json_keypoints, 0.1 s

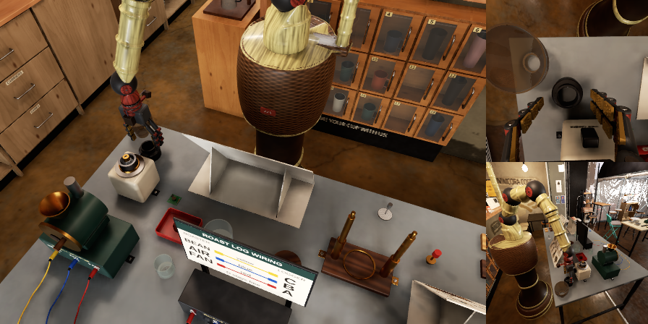R 444 -404 80, -1 1 -100, -2 100 1, 100. Camera 1122 297 1062, -57 -25 -78, -38 92 -2
{"arm": {"points": [444.5, -405.0, 200.1, 444.5, -464.0, 79.5, 442.7, -343.7, 80.6]}}

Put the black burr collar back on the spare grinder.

{"arm": {"points": [444.5, -404.7, 191.3, 444.4, -463.8, 70.8, 442.8, -343.5, 71.9]}}
